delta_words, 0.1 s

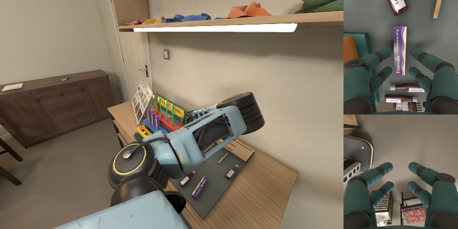R 472 331 -478, 2 100 -1, 58 -2 -81, 24, tips 19 -20 131, 19 20 131, -19 20 131, -19 -20 131. L 113 578 510, -1 100 0, 67 0 -74, 28, tips 19 22 131, 19 -22 131, -19 -23 131, -19 22 131. Base. Head 70 34. Camera 647, 0 56 83, 100 0 0

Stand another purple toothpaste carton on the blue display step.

R right 0 tipaway 0 open 1i500500500m500500500r500499500 L left 1 down 9 away 1 tipaway 1 ccw 1 open 6t500503500i500497500m500498500r500503500 B500500500
